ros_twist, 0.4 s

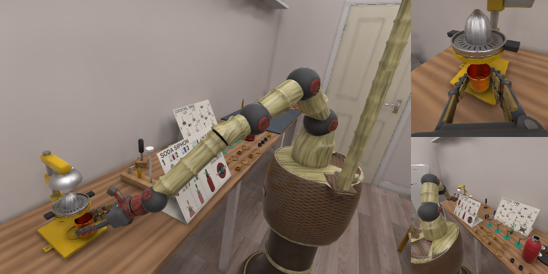R 866 382 59, 86 1 -50, 2 -100 1, 54. Base. Camera 442 913 652, 7 -92 -39, -99 -10 7

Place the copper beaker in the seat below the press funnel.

twist: {linear: {x: 0.078, y: 0.003, z: -0.012}, angular: {x: 0.00, y: 0.00, z: 0.00}}
gripper: {position: 0.049}
cmd_vel: {linear: {x: 0.000, y: 0.000}, angular: {z: 0.000}}
